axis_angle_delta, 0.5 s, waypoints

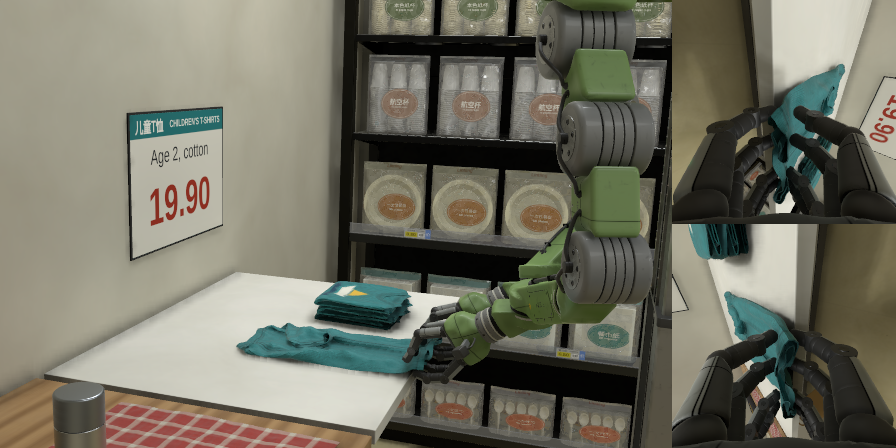R 331 -60 22, 81 13 -58, -58 0 -81, 10, tips 19 -14 145, 18 12 145, -18 12 145, -18 -13 145. L 331 46 22, 81 -12 -58, 58 1 81, 16, tips 19 18 146, 18 -15 145, -18 -14 145, -18 15 145. Base. Camera 55 1399 544, 30 -93 -19, -95 -32 3

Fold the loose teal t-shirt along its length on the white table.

right position: -0.4 0.1 -0.5; gripper: 0.0; thumb: 0.0 0.8 0.2; index: 0.0 -0.7 0.2; middle: 0.0 -0.6 0.2; ring: 0.0 0.6 0.2
left position: -0.4 0.1 -0.4; gripper: 0.4; thumb: 0.0 -0.8 0.1; index: 0.0 0.5 0.1; middle: 0.0 0.6 0.1; ring: 0.0 -0.5 0.1
base: 0.0 0.0 0.0
